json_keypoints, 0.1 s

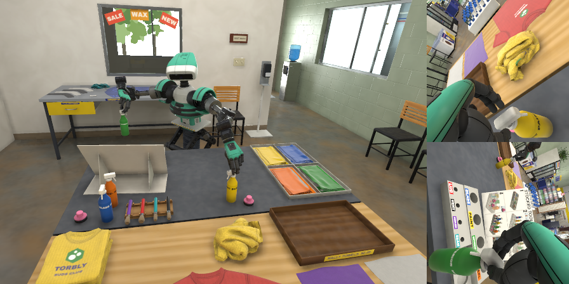R 496 -137 290, 45 1 -89, 2 100 2, 12, tips 15 33 123, 23 60 125, 7 61 124, -10 43 56, -22 42 51. L 482 762 185, -15 10 -98, -56 -83 0, 33, tips 15 -24 124, 24 -72 126, 6 -73 125, -10 -40 66, -21 -39 59. Base. Camera 1382 1331 806, -72 -56 -41, -63 78 4
{"right": {"points": [442.2, -137.6, 396.9, 495.8, -152.8, 289.3, 496.3, -120.4, 289.9], "thumb": [15.3, 33.3, 123.4], "index": [23.2, 60.2, 124.8], "middle": [6.9, 61.3, 124.2], "ring": [-10.2, 42.7, 55.7], "little": [-21.8, 41.6, 51.0]}, "left": {"points": [500.7, 750.1, 303.0, 467.5, 739.9, 185.1, 497.3, 784.3, 185.0], "thumb": [15.2, -23.8, 123.8], "index": [23.6, -71.9, 125.8], "middle": [6.4, -72.6, 125.5], "ring": [-9.8, -40.2, 66.0], "little": [-21.3, -39.1, 59.5]}, "base": [0.0, 0.0, 0.000]}

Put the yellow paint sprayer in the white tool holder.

{"right": {"points": [441.8, -137.6, 397.6, 495.5, -146.6, 290.2, 495.9, -126.6, 290.6], "thumb": [17.3, 56.1, 114.5], "index": [21.0, 45.8, 119.4], "middle": [5.3, 52.7, 120.2], "ring": [-10.5, 42.2, 56.1], "little": [-21.4, 41.6, 51.1]}, "left": {"points": [500.3, 749.9, 295.5, 467.1, 739.6, 177.5, 497.1, 784.3, 177.4], "thumb": [15.3, -22.6, 124.8], "index": [23.5, -71.8, 125.5], "middle": [6.4, -71.4, 125.3], "ring": [-9.8, -40.3, 66.7], "little": [-21.1, -39.1, 59.7]}}
